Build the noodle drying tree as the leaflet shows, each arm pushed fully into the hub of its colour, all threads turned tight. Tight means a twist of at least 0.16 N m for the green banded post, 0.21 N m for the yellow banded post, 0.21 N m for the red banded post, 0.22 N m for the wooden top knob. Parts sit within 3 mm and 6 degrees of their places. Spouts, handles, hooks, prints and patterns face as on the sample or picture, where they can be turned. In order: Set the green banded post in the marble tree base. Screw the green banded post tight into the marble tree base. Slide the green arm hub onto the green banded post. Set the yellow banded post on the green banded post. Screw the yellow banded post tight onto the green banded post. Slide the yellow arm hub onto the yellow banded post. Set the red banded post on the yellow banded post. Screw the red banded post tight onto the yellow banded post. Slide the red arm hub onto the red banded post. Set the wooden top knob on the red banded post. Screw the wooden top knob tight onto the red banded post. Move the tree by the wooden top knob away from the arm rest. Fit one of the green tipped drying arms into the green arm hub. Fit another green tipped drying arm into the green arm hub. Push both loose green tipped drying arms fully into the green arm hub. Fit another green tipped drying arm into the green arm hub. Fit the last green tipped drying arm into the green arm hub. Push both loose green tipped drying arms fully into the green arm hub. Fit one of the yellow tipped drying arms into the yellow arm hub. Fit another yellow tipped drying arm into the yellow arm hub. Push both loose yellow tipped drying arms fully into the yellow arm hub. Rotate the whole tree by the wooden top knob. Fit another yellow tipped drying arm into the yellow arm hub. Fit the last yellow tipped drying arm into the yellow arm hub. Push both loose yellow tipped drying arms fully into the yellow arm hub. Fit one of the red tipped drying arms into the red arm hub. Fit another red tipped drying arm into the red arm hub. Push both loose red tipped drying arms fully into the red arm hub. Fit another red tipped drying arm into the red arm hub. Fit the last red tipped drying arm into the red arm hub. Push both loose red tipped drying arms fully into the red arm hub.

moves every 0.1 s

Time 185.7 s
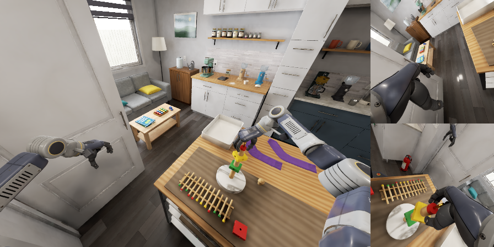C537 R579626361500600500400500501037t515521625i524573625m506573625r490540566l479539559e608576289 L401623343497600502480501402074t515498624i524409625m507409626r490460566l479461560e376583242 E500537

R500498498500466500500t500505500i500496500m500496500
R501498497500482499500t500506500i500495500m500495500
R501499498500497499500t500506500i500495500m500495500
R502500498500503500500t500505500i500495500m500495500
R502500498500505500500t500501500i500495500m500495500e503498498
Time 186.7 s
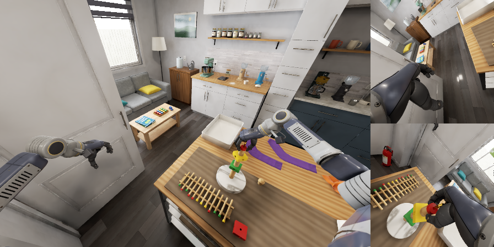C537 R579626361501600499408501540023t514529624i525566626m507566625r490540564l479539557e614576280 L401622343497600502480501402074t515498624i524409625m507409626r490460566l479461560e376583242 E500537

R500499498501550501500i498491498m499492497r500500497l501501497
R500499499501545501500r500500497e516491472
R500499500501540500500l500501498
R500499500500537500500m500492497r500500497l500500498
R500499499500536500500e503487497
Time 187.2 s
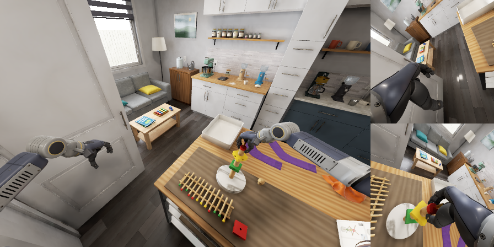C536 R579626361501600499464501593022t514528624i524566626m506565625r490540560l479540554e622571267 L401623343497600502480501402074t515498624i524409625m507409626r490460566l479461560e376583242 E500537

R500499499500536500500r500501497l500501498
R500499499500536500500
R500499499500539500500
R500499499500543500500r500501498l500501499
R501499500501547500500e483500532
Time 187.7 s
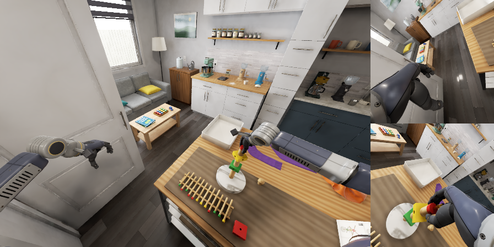C537 R579626361500600499537501593022t514528624i524566626m506565625r490541557l478541552e620568273 L401623343497600502480501402074t515498624i524409625m507409626r490460566l479461560e376583242 E500537

R501499500501551500500
R501499500500552500500r500502499e470504542
R501499500500545500500
R501499499500533499500e476502527
R501499499499518500500
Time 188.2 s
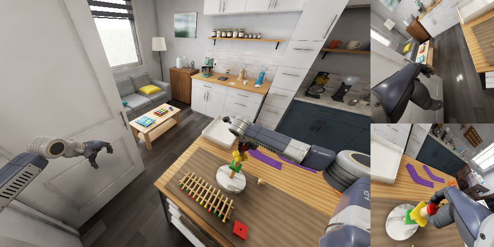C537 R579626361500600501590499544022t513528624i524565626m506565625r490543556l478542551e608570290 L401623343497600502480501402074t515498624i524409625m507409626r490460566l479461560e376583242 E500537

R501499499499506500500t504517495
hold
hold
R501499499500499500500t503512497i499495498m500495498
R501499499500495500500t500503499i500498499m500499499
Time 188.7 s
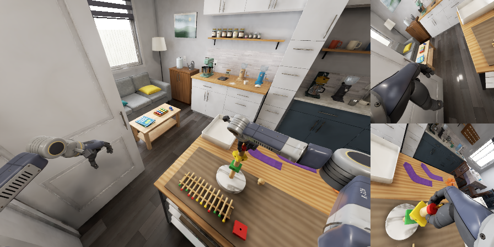C537 R579626361501600500591499540023t514528624i524565626m506565625r490543556l478542551e606570292 L401623343497600502480501402074t515498624i524409625m507409626r490460566l479461560e376583242 E500537

R501499499500485500500t499499500i500501500m500501500
R501499499500473501500t499498500i500502500m500503500e517494482
R501499499500460501500t499497500i500504500m500504500
R502500498500450500500t500496500i500505500m500504500e528498461
R501500497500449500500t500495500i500506500m500505500r500499502l500500503
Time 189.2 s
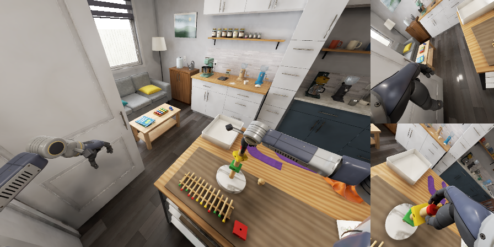C537 R579626361501600499546500589032t514523624i524570625m506570625r490543556l478542551e617568279 L401623343497600502480501402074t515498624i524409625m507409626r490460566l479461560e376583242 E500537

R500500498500453501500t501496500i500504500r500498506l501498505e518491469
R500500499500457501500t501499500i500502500r500498504l500499503
R501499500501461501500r500498506l501498505
R500499500501464501500r500499505
R500500499500465500500
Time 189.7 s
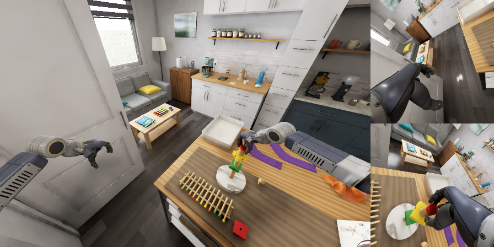C537 R579626361500600500478500598037t515521624i524573625m506573625r490540563l479539558e623567267 L401622343497600502480501402074t515498624i524409625m507409626r490460566l479461560e376583242 E500537

R501500498500464500500l500500502e497515503
R500499498500463500500r500500501
R500499499500461500500e487527518
R500500499500455500500r500500501
R500501499500449500500
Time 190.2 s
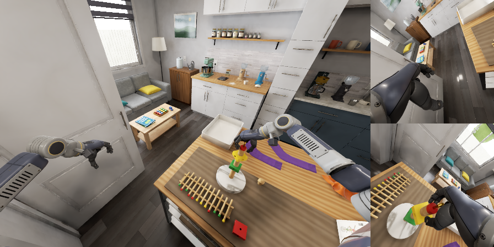C536 R579626361500600499413501549037t515521624i524573625m506573625r490540566l478539560e617578274 L401623343497600502480501402074t515498624i524409625m507409626r490460566l479461560e376583242 E500537

R500500499500445500500
R499500499500446500500e462485552
R499498499501455500500
R500498498501468499500t500505500i500495500m500495500
R501499497500484499500
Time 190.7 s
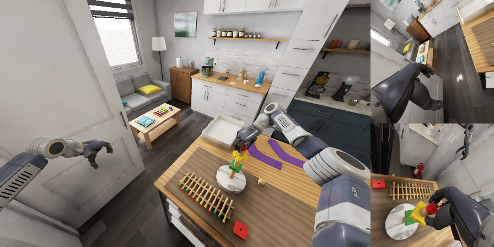C537 R578626361500600500404500472033t515523624i524571626m506570625r490540566l479539560e601573295 L401623343497600502480501402074t515498624i524409625m507409626r490460566l479461560e376583241 E500537

R502499497500497499500t500505500i500494500m500495500
R502499498500503499500t500505500i500494500m500495500
R501500498500506500500i500494500m500495500
R501500499500516500500t501500500i500499500m500495500e514502487
R501500499500529500500t501505499i499497499m500499499
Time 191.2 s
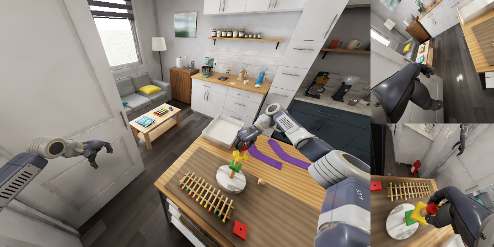C537 R579626361500600500401500488025t514526625i524566626m506565626r490540566l479539560e603574294 L401623343497600502480501402074t515498624i524409625m507409626r490460566l479461560e376583242 E500537

R502500498500542500500t502511497i499495498m500497498r500500498l500500498
R502500498500551500500t502517495i499491497m500495497r500500497l501500497e534510454
R501499498501552500500m500494497
R500499498501550500500i498490498m500493498r500500497l501501497
R500499499501546500500t503515496r500500497e516492471
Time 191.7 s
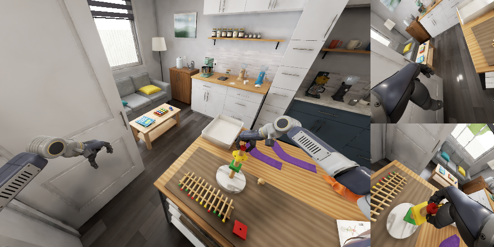C537 R579626361501600499430501571022t514528624i524566626m506565625r491540562l479540556e619577272 L400622343497600502480501402074t515498624i524409625m507409626r490460566l479461560e376583242 E500537

R500499499501542500500l500500498
R499499499501539500500i498490497r500500497l500500498
R500499499500538501500e503487498
R500499499500537501500r499500497l500501498
R500499499500538500500
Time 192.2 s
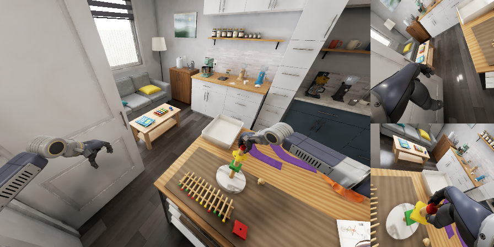C537 R579626361500600499488501599022t514528624i524566626m506565625r490540559l479540553e622570267 L401622343497600502480501402074t515498624i524409625m507409626r490460566l479461560e376583242 E500537

R500499499500541500500
R500500499500545500500t503516496r500501499l500501498
R500499499500549500500e479501537
R500499500500553500500
R500499500500550499500r500501499e470504540
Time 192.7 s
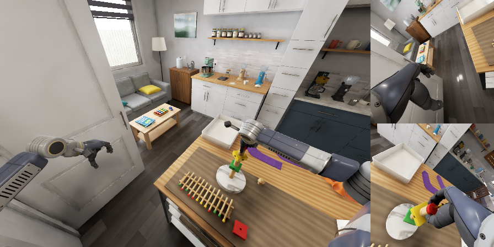C537 R579626361500600500575500566022t514527624i524565625m506564625r490541557l478542551e614570283 L401622343497600502480501402074t515498624i524409625m507409626r490460566l479461560e376583242 E500537

R500499499500540499500
R500499499500527500500
R501499499500512500500t505516496r500502499
hold
hold
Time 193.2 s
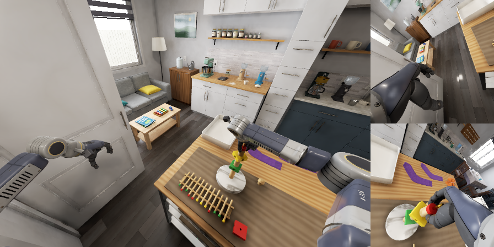C537 R579626361500600500592499539022t514527624i524565626m506564625r490543556l478542551e606573291 L401623343497600502480501402074t515498624i524409625m507409626r490460566l479461560e376583242 E500537

hold
R501499500499499500500t502509498i499496499m500497499
R500499500500496500500t499500500i500500501m500501500
R500499500500487500500t500499500i500502500m500502500e509494492
R501500499500476501500t500497500i500503500m500503500
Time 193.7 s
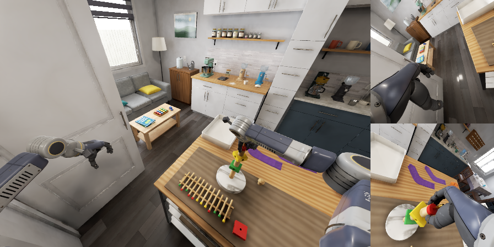C537 R579626361501600500588499548026t514526625i524566626m506566625r490543556l478542551e608571290 L401623343497600502480501402074t515498624i524409625m507409626r490460566l479461560e376583242 E500537

R501500499500463501500t500497500i500504500m500503500
R501500498500454500500t500494500i500506500m500506500r500498502l500499501e527496464
R501500497500451500500t501496500r500499503l501497503
R501500497500451501500t501498500r500498506l501498505e520498465
R501499499500455501500r500499504e514492474
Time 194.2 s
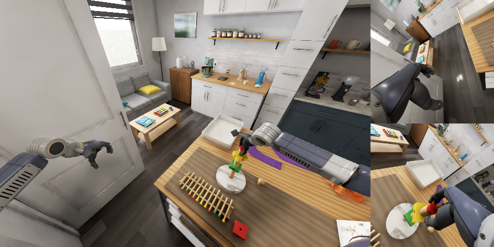C536 R579626361500600499517501599037t515520625i524573626m506572625r490541560l479539555e620569272 L401623343497600502480502402074t515498624i524409625m507409626r490460566l479461560e376583242 E500537

R501499500500460500500r500497504l500500502
R500499500500463501500r500498503l500501503
R500499499501464501500r500499503
R500499499501464501500l500500503
R501500498500462500500e494515509
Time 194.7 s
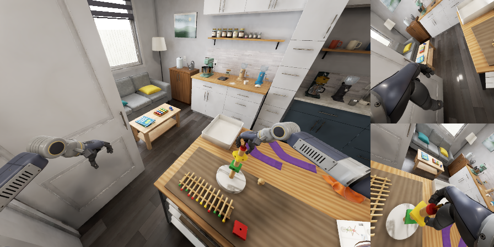C537 R579626361500600499449501586037t515520625i524573626m506573625r490539564l478540559e622572267 L401623343497600502480501402074t515498624i524409625m507409626r490460566l479461560e376583242 E500537

R500500498500458500500r500501501
R500499499500458500500r500501501
R499499499501464500500r500501501
R499500499501474500500t500506500i500494500m500495500e488500522
R500500499500487500500
